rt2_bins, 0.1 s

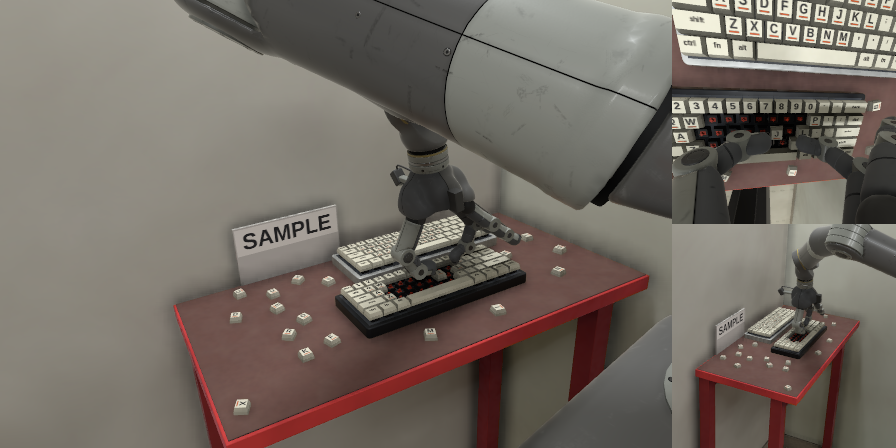R 549 -260 47, -3 -15 -99, -21 -97 15, 29, tips 0 -28 158, 30 123 159, 0 25 160, -30 123 159. Camera 44 319 443, 75 -55 -38, -61 -79 -8

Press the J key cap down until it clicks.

0 127 125 127 128 128 128 206 128 128 128 128 128 128 128 128 128 128 128 128
